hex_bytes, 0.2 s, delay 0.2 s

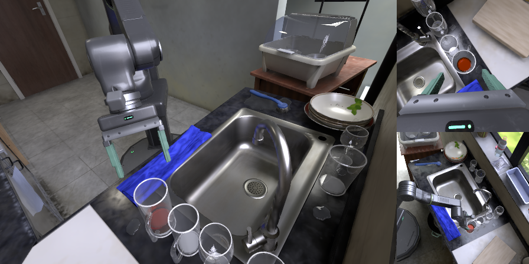R -142 316 304, 17 90 -40, -93 0 -38, 92. Camera 1214, -5 62 79, 100 7 0

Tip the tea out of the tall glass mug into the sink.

7F97FB82380080080029E
